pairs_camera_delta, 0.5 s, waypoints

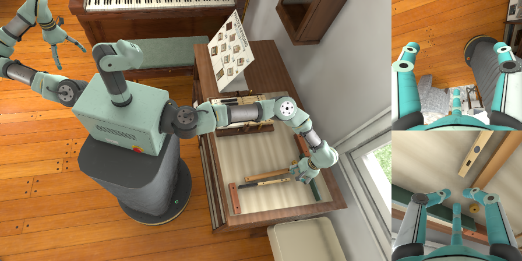R 511 218 1093, -5 47 88, -16 -87 46, 28, tips 0 -22 146, 19 11 147, -19 11 147. L -619 -364 1046, -5 47 88, 91 -34 24, 142, tips 0 82 147, 71 -41 147, -71 -41 147. Base. Camera 1082, 5 -47 -88

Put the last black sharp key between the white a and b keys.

R: position x=+1 y=-9 z=-18 rotation rx=+0.0 ry=+0.0 rz=+0.0 grip=+1 thumb thumb_x=+0 thumb_y=+0 thumb_z=+0 index index_x=+0 index_y=+0 index_z=+0 middle middle_x=+0 middle_y=+0 middle_z=+0 | L: position x=+0 y=+0 z=+0 | base forward=+0 left=+0 turn_left=+0.0
